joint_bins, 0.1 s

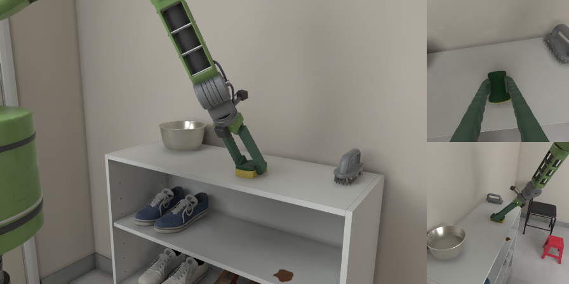R joints 83 58 96 -74 -25 41, 283 -720 890, 46 -45 -76, -71 -71 0, 42. Torso joints 90. Camera -798 -425 1224, 96 -16 -23, -16 -99 0

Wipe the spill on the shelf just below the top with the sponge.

124 126 134 140 128 118 70 128
